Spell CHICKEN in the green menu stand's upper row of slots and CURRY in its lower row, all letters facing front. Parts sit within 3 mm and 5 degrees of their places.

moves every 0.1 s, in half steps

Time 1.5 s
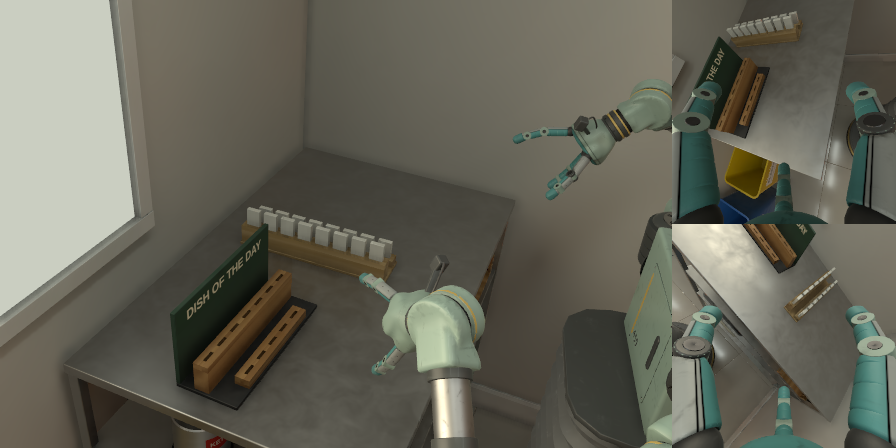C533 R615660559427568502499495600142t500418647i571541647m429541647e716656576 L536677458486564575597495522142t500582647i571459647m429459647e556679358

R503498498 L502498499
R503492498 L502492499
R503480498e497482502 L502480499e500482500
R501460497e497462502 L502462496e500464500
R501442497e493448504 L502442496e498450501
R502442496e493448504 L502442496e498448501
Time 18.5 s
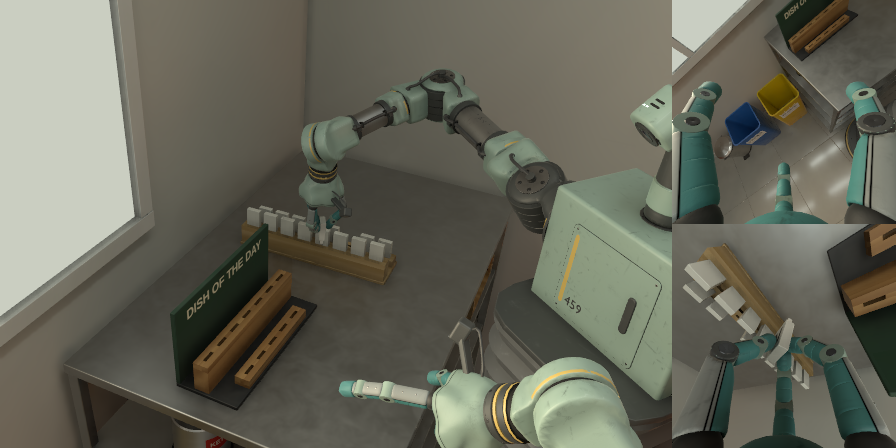C533 R503706569501597524400502495010t500481647i509506646m491505646e563634587 L530656389441565549561495579142t500582647i571459647m429459647e610658325

R461504437496546498500
R462504441496546498500
R465504446496546498500
R466506451496546498500
R463506450498538497500
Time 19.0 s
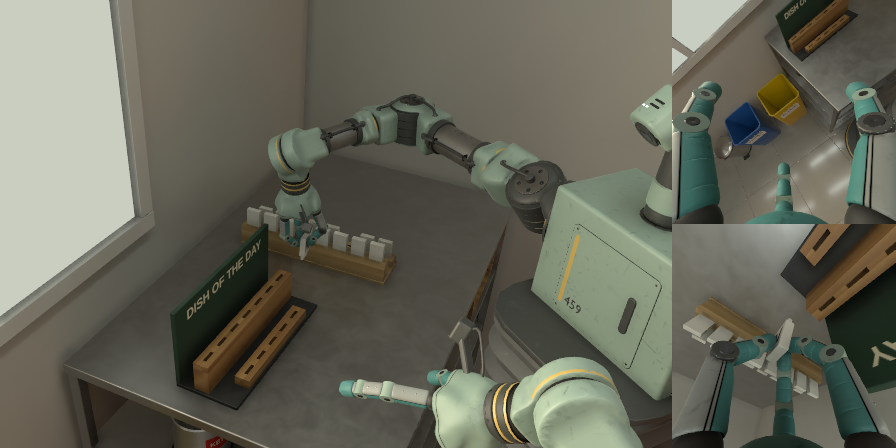C533 R494707556511598519405505530010t500481647i509506646m491505646e549646580 L530656389441565549561495579142t500582647i571459647m429459647e610658325

R461510451499530498500
R461510459
R468510473
R481506486
R492502495
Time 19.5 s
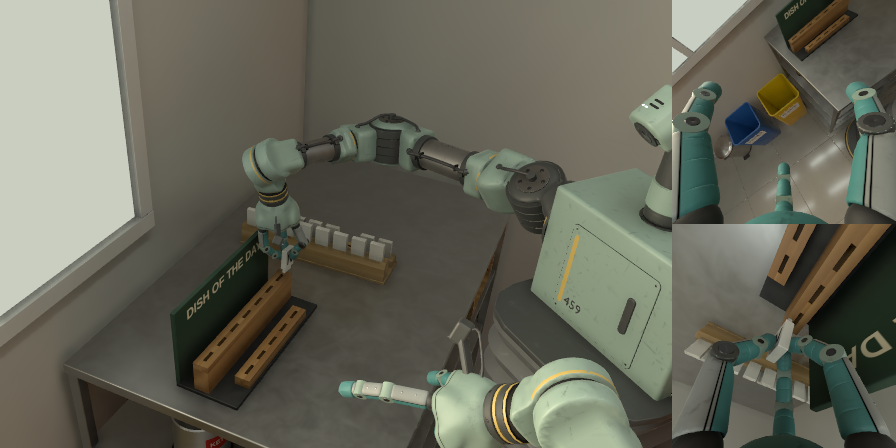C533 R486710548515597517410506542010t500481647i509506646m491505646e539653572 L530656389441565549561495579142t500582647i571459647m429459647e610658325

R499498498
hold
hold
hold
R502500499
R498502501
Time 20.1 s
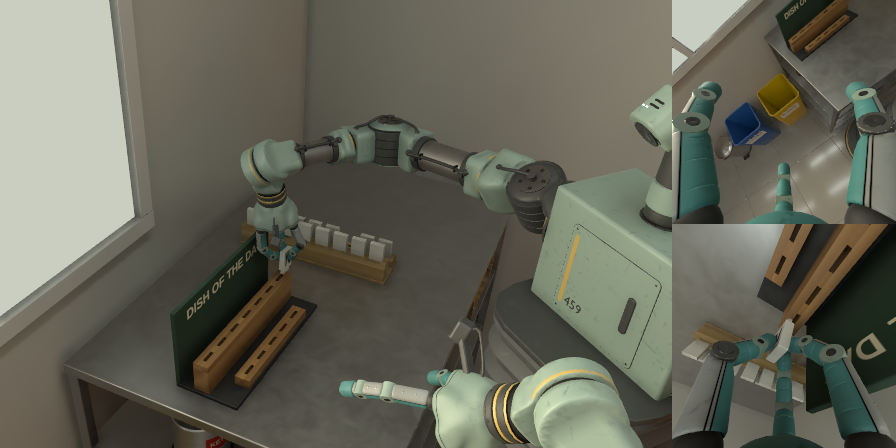C533 R485710548514598517409506542010t500481647i509506646m491505646e539653572 L530656389441565549561495579142t500582647i571459647m429459647e610658325

R497506502498500501500
R494506502
R494506502
R494506502498498501500
R494508502
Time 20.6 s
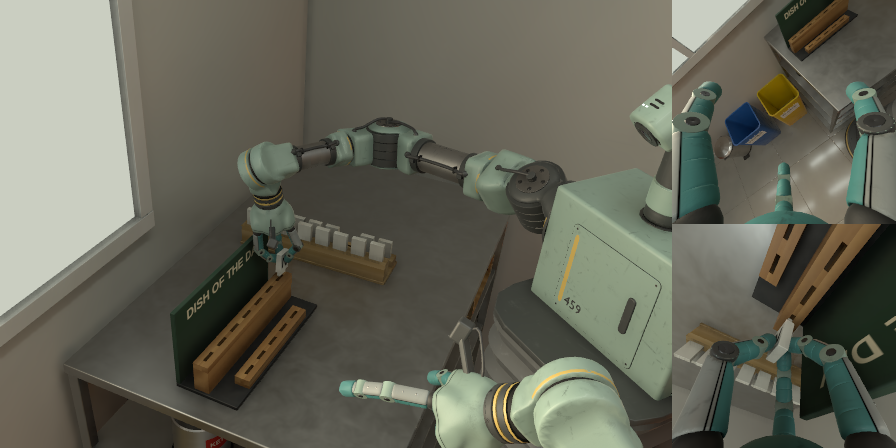C533 R483712549514598516409506542010t500481647i509506646m491505646e538654571 L531656389441565549561495579142t500582647i571459647m429459647e610658325

R496508501498498501500
R499508503497500502500
R502508503493500504500
R504506507
R507504507
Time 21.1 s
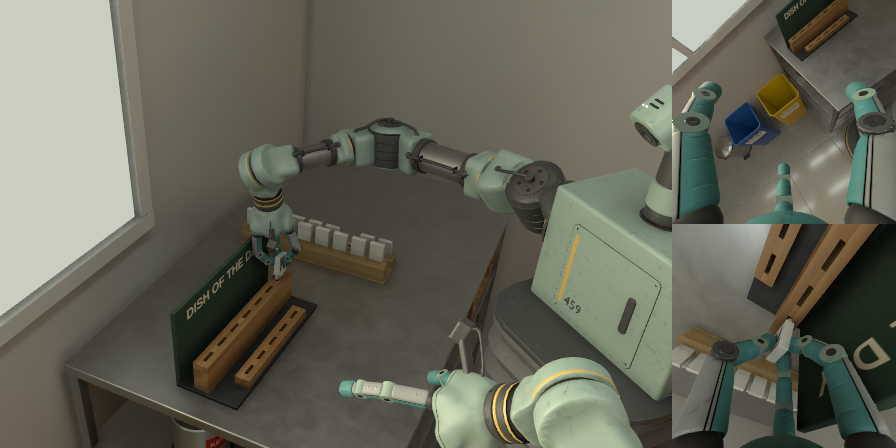C533 R482715550512598513409506541010t500481647i509506646m491505646e539655572 L531656389441565549561495579142t500582647i571459647m429459647e610658325

R507502503502500499500
R502504496509500496500
R499506491517500494500
R497506488521500491500
R498506489517500494500
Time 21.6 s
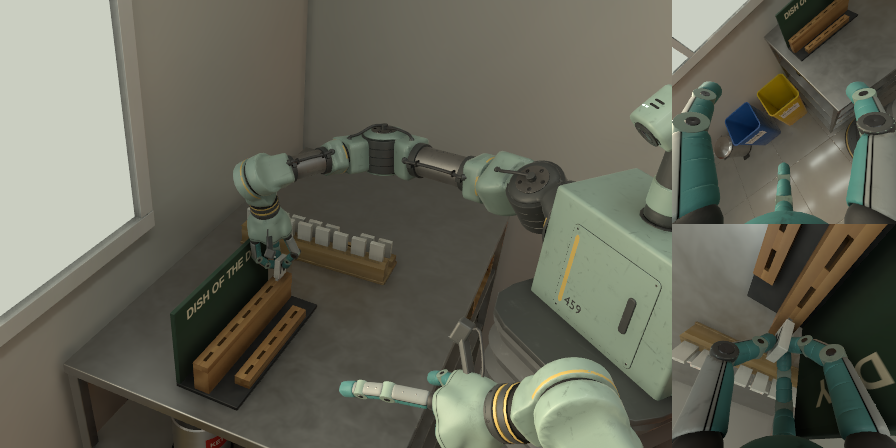C533 R482717549516596522409506541010t500481647i509505646m491505646e536657569 L530656389441565549561495579142t500582647i571459647m429459647e610658325

R499506491511500495500
R501506494506500498500
hold
R503500498
hold
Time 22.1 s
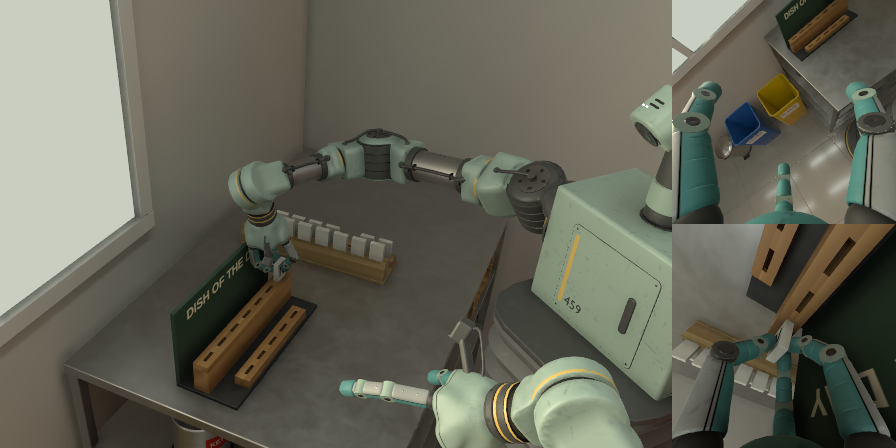C533 R482718548518595525409506542010t500481647i509506646m491505646e534659566 L531656389441564549561495579142t500582647i571459647m429459647e610658325

hold
hold
Rm501497499
R504496499t500502499i500499499m500499499
R504494499t500499500i501500500m499500500
R504490499t500498500i502501500m498501500
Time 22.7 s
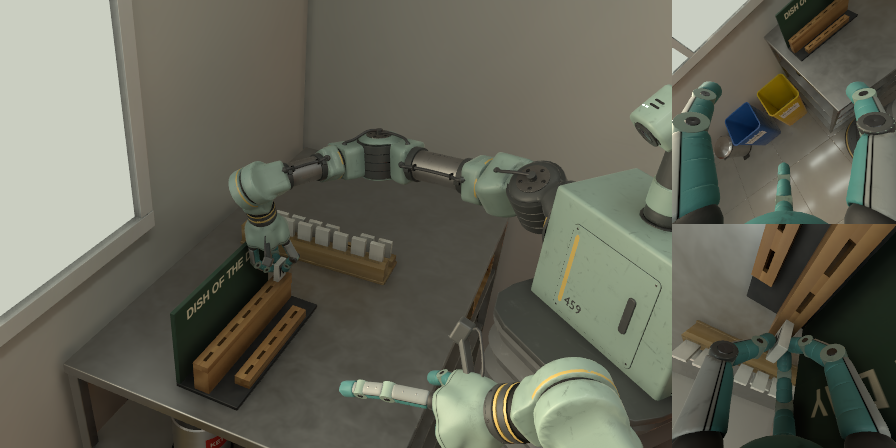C533 R482718548518595525409506542012t500480647i509506645m491506646e534659566 L530656389441565549561495579142t500582647i571459647m429459647e610658325

R504476499t500497500i503502500m497501500
R506456498500498500500t500496500i504502500m496502500
R512432497500488500500t500496500i508504501m492504501
R521416496501476502500t500498500i507504501m492504501
R524412501501464502500i507504501m492504501
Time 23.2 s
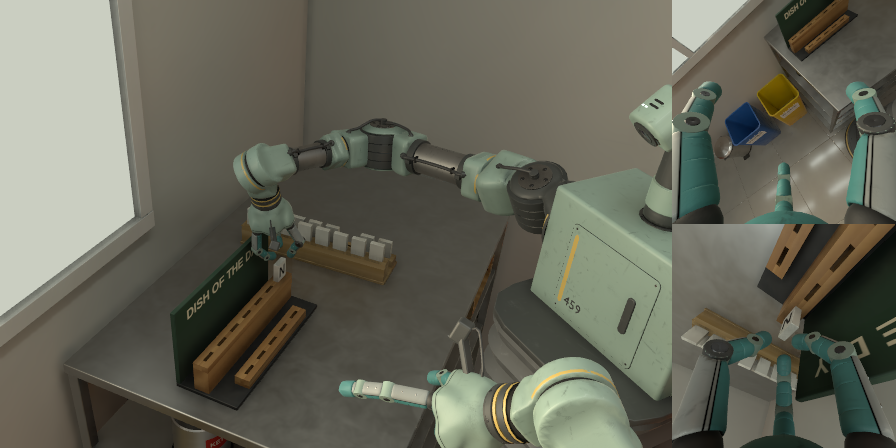C533 R483708548516595526407506536025t500475647i516510646m484509646e535654568 L530656389441565549561495579142t500582647i571459647m429459647e610658325

R523414509501458502500
R514426522501454502500i503501500m497502500
R501438535501454502500
R488456551501454502500
R478472565501454502500
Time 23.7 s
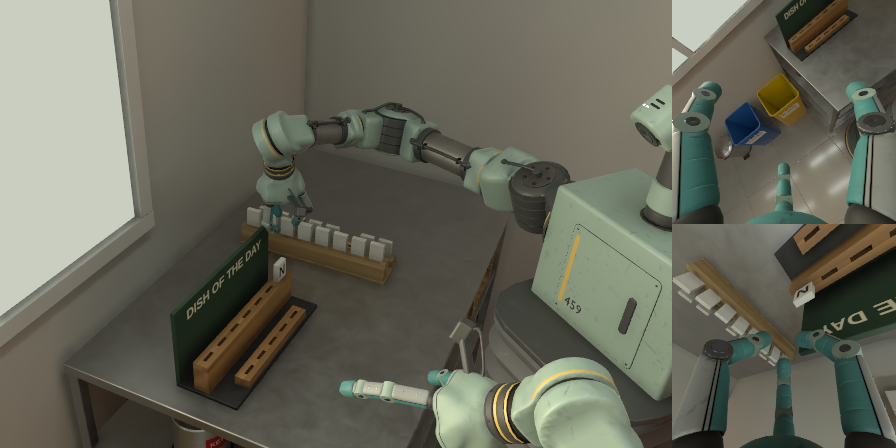C533 R484693555503595531400504499032t500475647i521512646m479512647e540648574 L531656389441564549561495579142t500582647i571459647m429459647e610658325

R465490582501454502500
R457502592499454503500
R460512596499452503500
R469518592501452504500
R486520581502452503500
